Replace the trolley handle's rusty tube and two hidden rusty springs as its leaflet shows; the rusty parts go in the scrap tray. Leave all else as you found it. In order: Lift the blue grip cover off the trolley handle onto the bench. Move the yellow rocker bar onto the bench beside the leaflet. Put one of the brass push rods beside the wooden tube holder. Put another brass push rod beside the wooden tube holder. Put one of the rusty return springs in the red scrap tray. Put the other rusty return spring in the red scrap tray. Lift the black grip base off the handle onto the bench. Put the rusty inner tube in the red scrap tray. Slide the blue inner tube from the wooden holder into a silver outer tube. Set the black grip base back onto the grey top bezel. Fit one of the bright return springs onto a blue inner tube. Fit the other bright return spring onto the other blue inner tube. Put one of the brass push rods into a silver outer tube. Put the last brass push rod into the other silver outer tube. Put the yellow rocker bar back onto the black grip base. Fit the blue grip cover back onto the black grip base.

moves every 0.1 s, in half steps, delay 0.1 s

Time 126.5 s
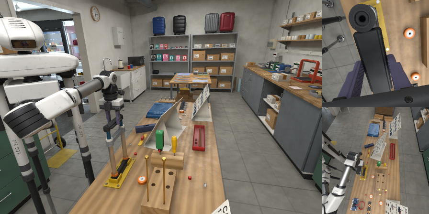C520 R437592444500600500598500479039e400549363

R501494498
R503498495
R503504495
R501508498
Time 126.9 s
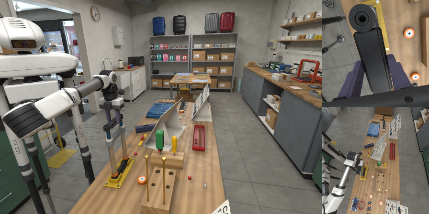C520 R437591443500600500598500479039e400549363

R500510500
R500500500
hold
hold
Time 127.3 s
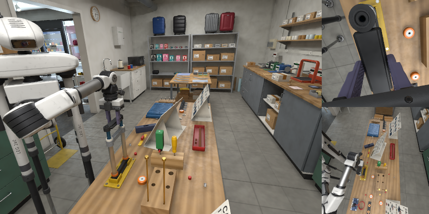C520 R437592443500600500598500479039e400549363

hold
hold
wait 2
R500498500
R500494500
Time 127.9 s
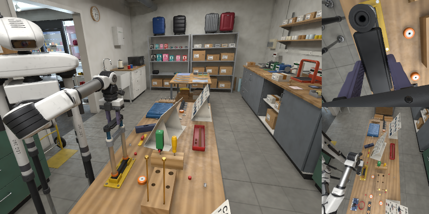C520 R438592443500600500598500479039e400550362

R501494498
R502498496
R501504498
R500508500
